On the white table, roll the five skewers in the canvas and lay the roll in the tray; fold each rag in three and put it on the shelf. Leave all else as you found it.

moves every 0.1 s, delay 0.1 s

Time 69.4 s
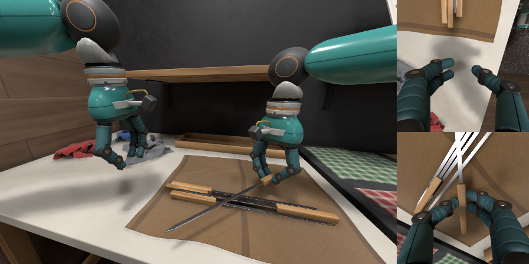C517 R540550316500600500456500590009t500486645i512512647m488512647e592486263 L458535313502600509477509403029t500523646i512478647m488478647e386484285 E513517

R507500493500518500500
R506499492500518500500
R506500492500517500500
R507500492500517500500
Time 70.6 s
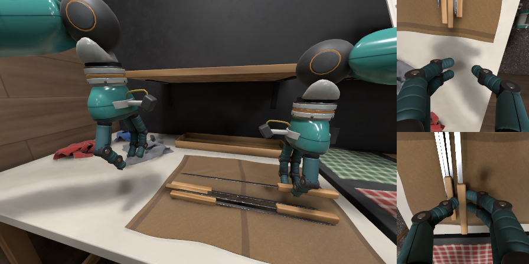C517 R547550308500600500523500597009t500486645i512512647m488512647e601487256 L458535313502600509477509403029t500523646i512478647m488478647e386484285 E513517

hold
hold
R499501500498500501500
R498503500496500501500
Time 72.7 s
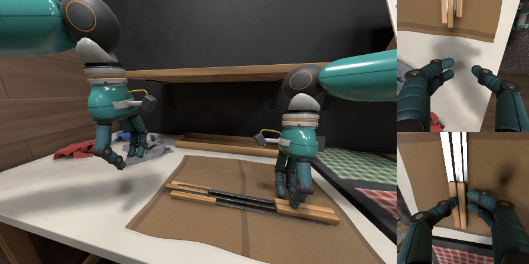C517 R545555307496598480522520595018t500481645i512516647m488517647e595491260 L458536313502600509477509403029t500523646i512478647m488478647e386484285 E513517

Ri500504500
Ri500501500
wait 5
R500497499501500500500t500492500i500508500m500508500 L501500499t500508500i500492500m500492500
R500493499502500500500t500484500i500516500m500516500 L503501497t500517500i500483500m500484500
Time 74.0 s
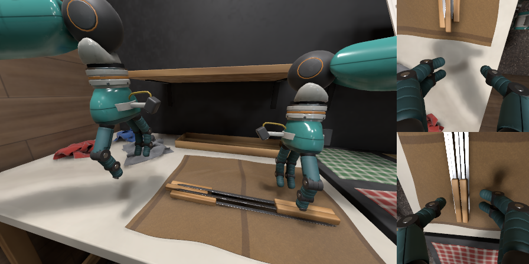C517 R545549306497599488523512597062t500459646i512539647m488539647e600488257 L461537310502600509477509403063t500541646i512460647m488461647e388485287 E513517

R498493480504500499500 L523509485498500501500t500501500
R498498474503500499500 L527510483497500501500
R498500471503500499500 L529512482497500501500
R497500470503500499500e513497488 L531512481497500500500
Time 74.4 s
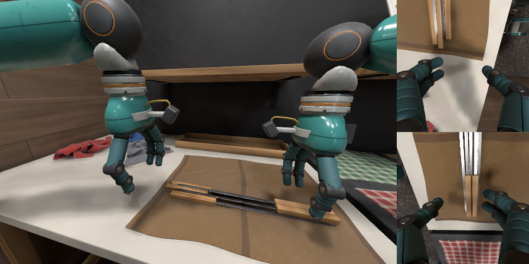C517 R545547296499600495523505597066t500458646i512541647m488541647e606487252 L472541304501600505477505403065t500542646i512460647m488460647e399491292 E513517

R496500470502500500500 L530512481497500500500
R497500471502500500500 L529511482497500501500
R498501478501500499500 L522509486
R498500486501500499500 L514506491498500500500
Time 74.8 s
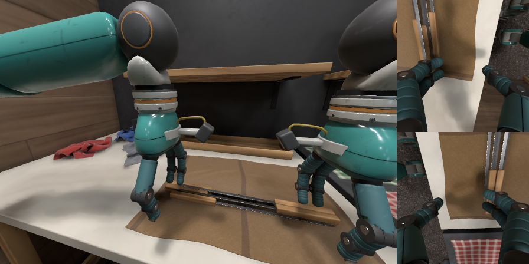C517 R543547283500600500523500597066t500458646i512541647m488541647e610487248 L485546295500600501476501403065t500542646i512460647m488460647e411496295 E513517

R499500493 L507503496
hold
hold
R500500500
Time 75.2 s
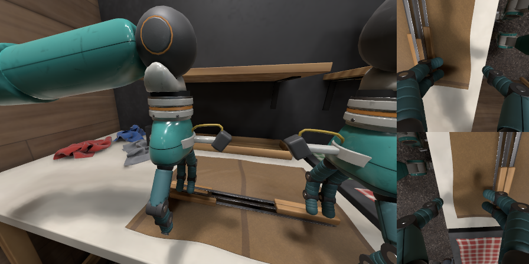C517 R543547281500600500523500597066t500458646i512541647m488541647e610487248 L487547294500600500477500403065t500542646i512460647m488460647e413497296 E513517

Rt500504500i500496500m500496500 Lt500496500i500504500m500504500
R500502500t500512500i500488500m500488500 L499503500501500500500t500488500i500512500m500512500
R500506500501500500500t500512500 L499506500t500488500i500512500m500512500
R501510499502500500500t500512500i500488500m500488500 L499510499502500500500t500488500i500512500m500512500
R501513498503500499500t500502499i500498499m500498499 L499513499503500499500t500497499i500502499m500502499
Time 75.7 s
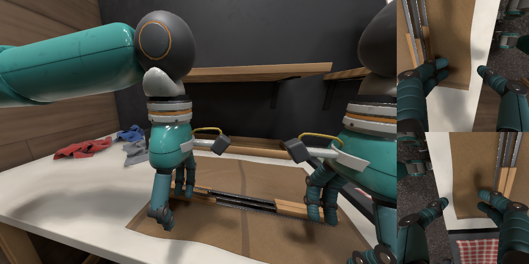C517 R543549281500600502523498597043t500470646i512530647m488530647e611488247 L487549294500600502477502403042t500530646i512471647m488471647e412498295 E513517

R501514498503500499500t500508498i500493498m500493498 L498514499503500499500t500489497i500509498m500509498
R501514498503500500500t500504500i500496500m500496500 L498514499503500499500t500495500i500505500m500505500
R501513499502500500500m500496500 L498513499m500504501
R501512499502500499500t500502501i500497501m500497501 L499511499502500500500t500499500i500501500m500501500
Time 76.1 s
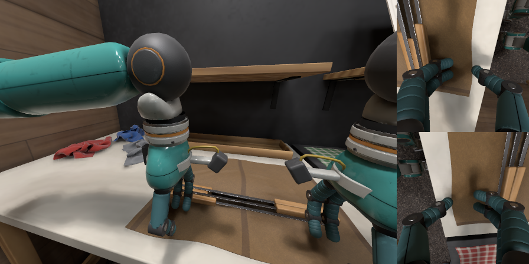C517 R544555280501600506523494597032t500475645i512525646m488524646e611491245 L486555293501600505476505403029t500523645i512477646m488477646e410502293 E513517

R500508499t500508498i500494499m500494499 L500508500t500488496i500509497m500509497
R500506499t500502500i500498500m500498500 L500506499t500500501i500501500m500501500
R500505500 L499505500t500503501
R500504500 L500504500t500506502
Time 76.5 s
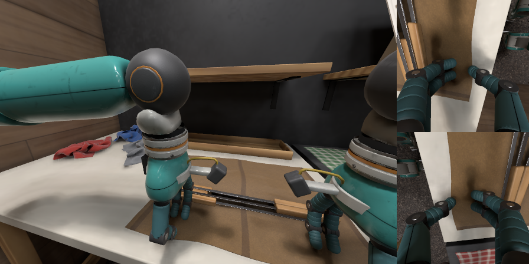C517 R544559280502600507523493597025t500479645i512521646m488521646e611493245 L486558293501600507477507403024t500520645i512480646m488480646e410503293 E513517

R500504500 L500504500
R500504500t500499500 L500504500
R500503500 L500503500
hold
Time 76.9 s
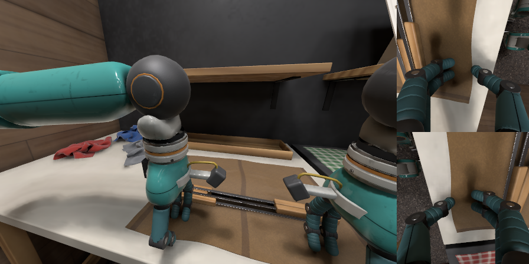C517 R544560280502600507523493597026t500478645i512522647m488521646e611494245 L486559293501600507477507403026t500522645i512479646m488478646e410504293 E513517

R501503501 L500503501
Rt500498501 L500503501t500502501
hold
Rt500498501
Rt500502501i500496500m500496500 Lt500498501i500504500m500504500
R501503502t500503501i500495500 L500503502t500497501i500505500m500505500
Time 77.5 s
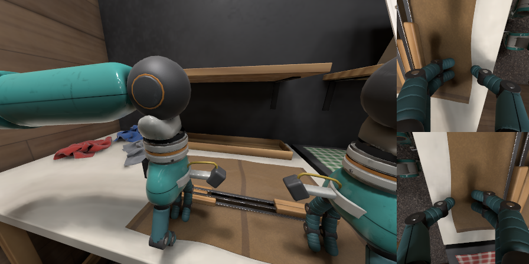C517 R544560280501600506523493597025t500478645i512520647m488520646e611494245 L486559293501600506476506403024t500521645i512480646m488480647e410504293 E513517

R501503503t500504501i500495500m500496500 L501503503t500497501
R501503504500500500500t500504500i500495500m500496500 L501503505t500496500i500505500m500505500
R502503505t500505500i500495500m500496500 L501503506500500500500t500495500i500505500m500505500
R502503505t500505500i500495500m500496500 L501503506t500495500i500505500m500505500
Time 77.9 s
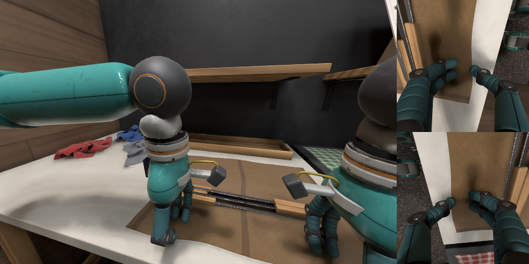C517 R544560281501600505523494597016t500481646i512514647m488515646e611494245 L486559294501600505476505403016t500518645i512486647m488486647e411504293 E513517

R502503505t500505500i500495500m500496500 L501503505t500495500i500505500m500505500
R502502505t500505500i500495500m500496500 L501503505t500495500i500505500m500505500
R502502505500500500500t500505500i500495500m500495500 L501503505i500505500m500505500
R501502505t500505500i500495500m500495500 L501502505500500500500t500496500i500505500m500505500
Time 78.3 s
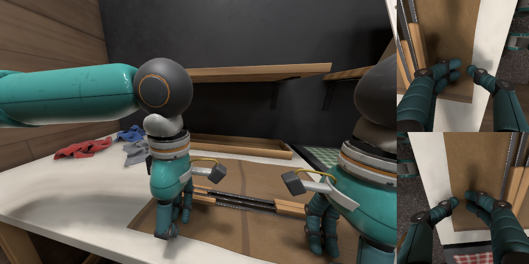C517 R544560282501600505523495597008t500486645i512510647m488511646e611494246 L487559295501600505476505403007t500514645i512491647m488490647e411504293 E513517

R501502504t500505500i500495500m500495500 Lt500496500i500505500m500505500
Rt500505500i500494500m500495500 L500502503t500496500i500505500m500505500
Rt500505500i500494500m500495500 Lt500496500i500505500m500505500
Rt500505500i500494500m500495500 Lt500496500i500505500m500506500
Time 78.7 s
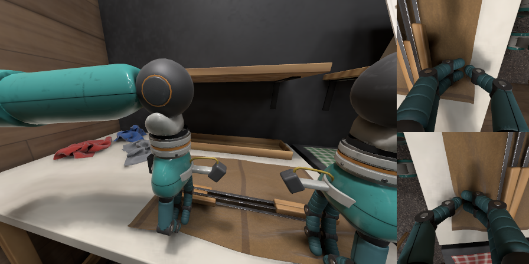C517 R544560283501600506523494597000t500491646i512504647m488506647e610493246 L487559296501600505476505403000t500510645i512496647m488495647e411503293 E513517

Rt500505500m500495500 Lt500495500
Rt500505500m500496500 Lt500495500
Rt500506499i500498499 Lt500495500
Rt500510495i500491496m500492496 Lt500494499
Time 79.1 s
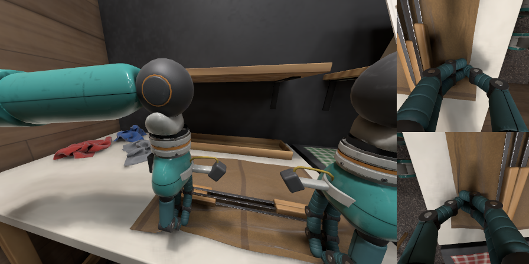C517 R544559283501600506523494597000t500494646i512502648m488503647e611493245 L487559296501600505476506403000t500508646i512498647m488497648e411503293 E513517

Rt500519489i500484491m500485492 Lt500497499i500503499
Rt500525484i500479488m500479488 Lt500489494i500510495m500510495
Rt500522486m500481489 Lt500480488i500517491m500517491
Lt500475484i500521488m500521488
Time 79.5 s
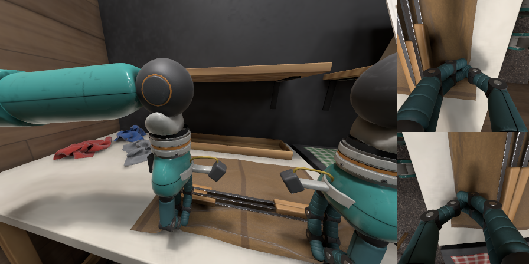C517 R544560283501600506523494597000t500499644i512498646m488500646e610494245 L487559296501600505476506403000t500504644i512500646m488501646e411503293 E513517

hold
Lt500480487i500517490m500517490
hold
E498502
E487519
E468546
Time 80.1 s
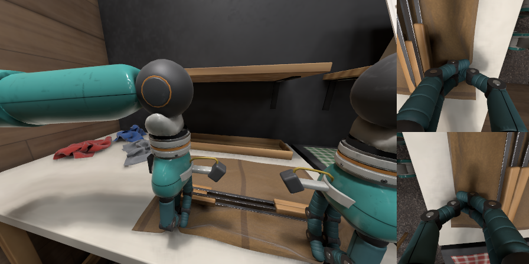C517 R544560283501600506523494597000t500499644i512498646m488500646e610494245 L487560296501600505476506403000t500501643i512503645m488503645e411503293 E513517

E449573
E442583
E451571
hold
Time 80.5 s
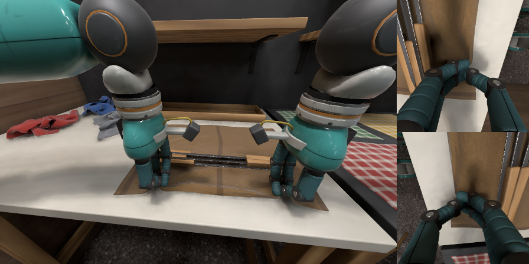C529 R539553292500600506509494599000t500499644i512498646m488500646e610487264 L480553297500600505490505401000t500501643i512503645m488503645e406496283 E500536

hold
hold
hold
hold
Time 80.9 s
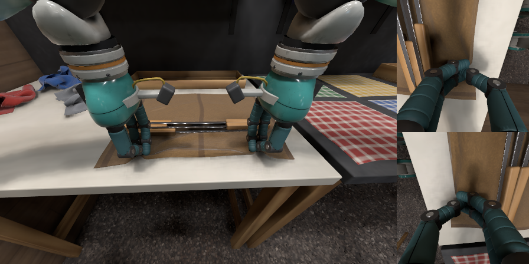C540 R530549297499600506495494600000t500499644i512498646m488500646e604483279 L471549294500600505504505400000t500501643i512503645m488503645e399493269 E497540

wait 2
R500500500 L500500500
R500499501 L500499500
R500497501 L500497501
R500495501 L500495501
R500494501 L500495501
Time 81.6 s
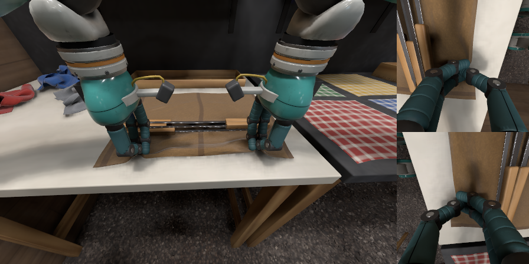C540 R530548297500600506495494600000t500499644i512497645m488500646e604482280 L471548294499600505505505400000t500501643i512503645m488503645e399492269 E497540

R500494501 L500495501
R500495501 L500495501
R500495501 L500495501
R500496500 L500496501
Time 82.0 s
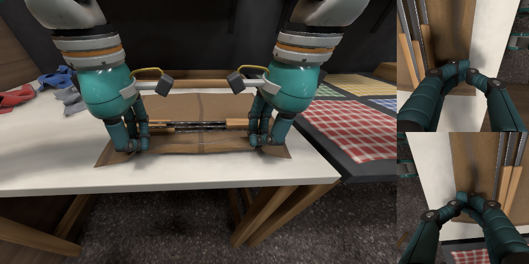C540 R530545298500600506495494600000t500499644i512497645m488500646e604481280 L471546294500600505505505400000t500501643i512503645m488503645e399491270 E497540

R500498500 L500497501
hold
hold
R500500500
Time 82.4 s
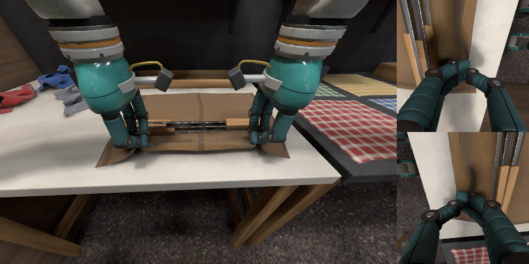C540 R530545298500600506495494600000t500499644i512497645m488500646e604481280 L471545294499600505505505400000t500501643i512503645m488503645e399491270 E497540

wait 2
R500498501499500500500 L500498501
R500495503 L500496502499500500500
R500491505499500500500 L499492504498500500500
R500488506498500500500 L500489505497500499500
R500487507497501500500 L500488506
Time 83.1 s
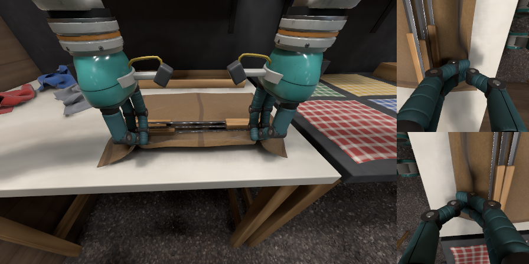C540 R530542299499600504495496600000t500499644i512497645m488500646e604478281 L471542296500600503505503400000t500501643i512503645m488503645e400489271 E497540

R500488508497500499500 L500489507498500500500
R500489509497500499500 L499490508497500500500
R500490510497500500500 L499491509496499500500e504491506
R500491511496500500500e496492504 L499492511496500500500
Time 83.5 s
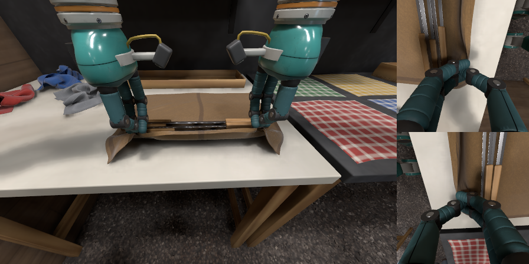C540 R530536303500600499495501600000t500500643i512497645m488500646e602476283 L471537299500600498505498400000t500501643i512503645m488503645e401485273 E497540

R500492512495500500500 L500494512495500500500
R500493514495500500500 L500494512495500500500
R500494514495500500500 L499495512495500500500
R500496514495500500500 L499496513495500500500
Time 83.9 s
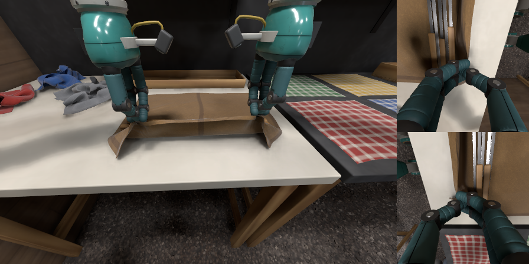C540 R530533309500600491495509599000t500500643i512497645m488500646e599473285 L470534304500600491505491401000t500501643i512503645m488503645e404483275 E497540

R500497515494500500500 L499498513495500500500
R499499515494500499500 L499500514494500500500
R499501515494500499500 L499501514494500500500
R500504515494500500500 L499503514494500500500
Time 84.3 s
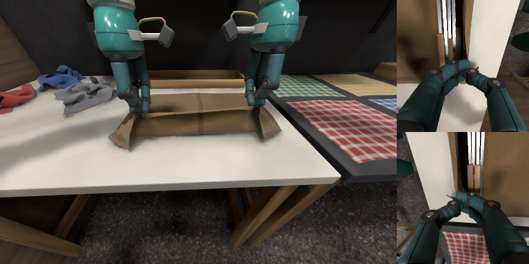C540 R529532314501599483495517598000t500500643i512497645m488500646e594474287 L470534309501599483505483402000t500501643i512503645m488504645e408482278 E497540

R500504515495500500500 L500504514494500500500
R500505514495500500500 L499505513495500500500
R500507513495500500500 L499506512495500500500
R500509512495500499500 L499508511495500500500
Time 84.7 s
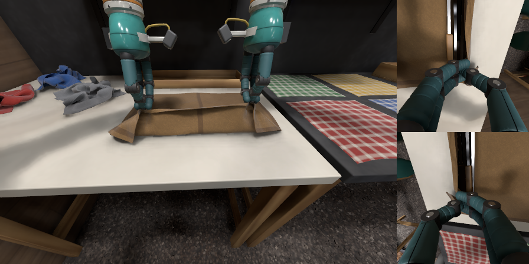C540 R530534321501597474495526597000t500500643i512497645m488500646e587475289 L470535315501597474505474404000t500501643i512503645m488504645e414482280 E497540

R500509512495500499500 L500508510496500500500
R499507509496500500500 L500507507497500500500
R500505506 L499505505498500500500
hold
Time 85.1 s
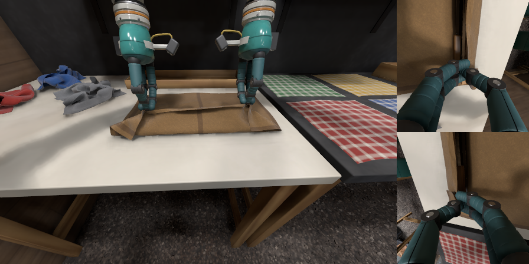C540 R529537325501595468496532595000t500500643i512497645m488500646e582477291 L470539319501595468505468405000t500501643i512503645m488504645e419483282 E497540

hold
L500500500500500500500
hold
hold
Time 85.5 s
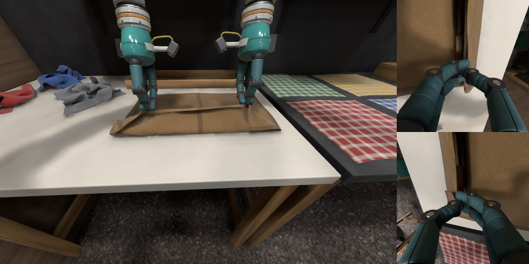C540 R529538325502595468495532595000t500500643i512497645m488500646e582477291 L470539319502595468505468406000t500501643i512503645m488504645e419483282 E497540

hold
R500500500
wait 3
R500501501499500500500 L499501502
R500502503 L499502503
R500503506 L500503505
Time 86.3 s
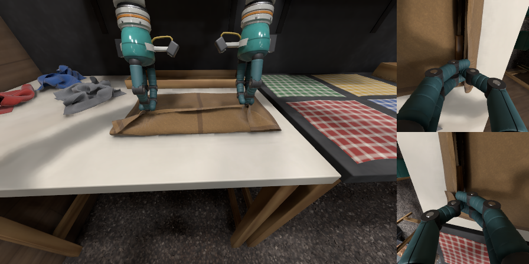C540 R529538326501595467495533594000t500500643i512497645m488500646e581477291 L470539320502595468505468406000t500501643i512503645m488504645e420483282 E497540

R500504508 L500504508499500500500
R500505508 L500504509
R500505508499500500500 L499504508
R500505508 L499504508
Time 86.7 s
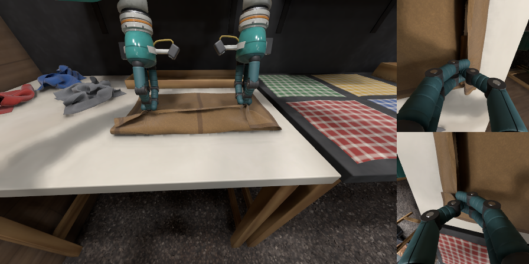C540 R529540329501594467496534594000t500500643i512497645m488500646e577478292 L469541323502594467505467406000t500501643i512503645m488504645e423483283 E497540

R500505508 L500505508499501500500
R500506507 L500506507
R500506507 L499506507500500500500
R499507507 L499506507
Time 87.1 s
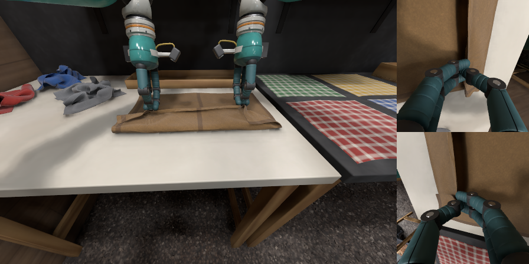C540 R529542332501594466496534594000t500500643i512497645m488500646e573479293 L469543326502594465504465406000t500501643i512503645m488504645e427483284 E497540

R500507507 L499506506
R500507506 L500506506
R500507506 L500506506
R500505505 L499505504
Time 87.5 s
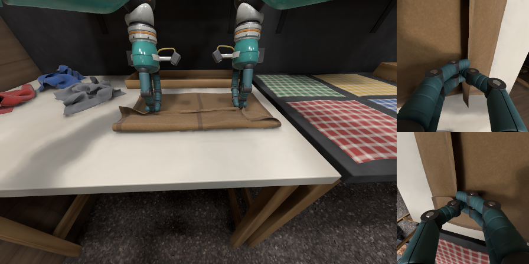C540 R529545335501594466496534594000t500500643i512497645m488500646e569480293 L469546329502594466505466406000t500501643i512503645m488504645e431483285 E497540

R500504503 L500503503
hold
L500500500
R500500500
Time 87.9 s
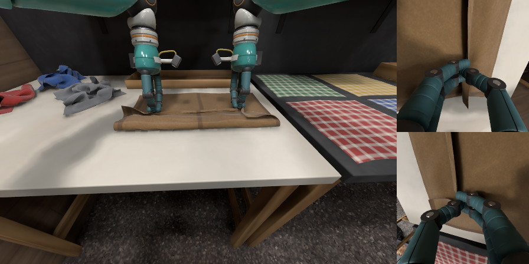C540 R529547336501594466496534594000t500500643i512497645m488500646e567480293 L469547330502594466505466406000t500501643i512503645m488504645e432483285 E497540

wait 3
Ri500485491 Lt500481488i500515491m500515491
Rt500512492i500493495m500490494 L500501500t500488492i500508494m500507494
R500501500t500494499i500509500m500507499 Lt500505499i500491500m500490500
Rt500481502i500523502m500516500 Lt500517502i500477502m500477502
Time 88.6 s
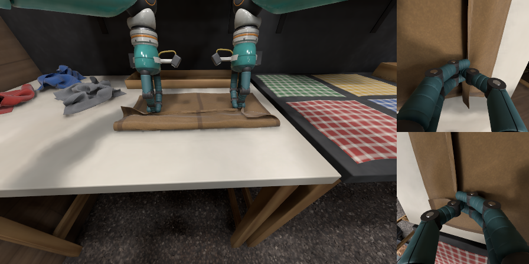C540 R529547336502594466496534594000t500499643i512497645m488500646e567480293 L469547330502594466505466406000t500501643i512502645m488503645e432484285 E497540

Rt500479503i500521502 Lt500519503i500480502m500480502
Rt500481504i500519503m500517502 Lt500519504i500481502m500483502
Ri500509500 Lm500491500
Rt500497500i500505500 Li500496500m500496500
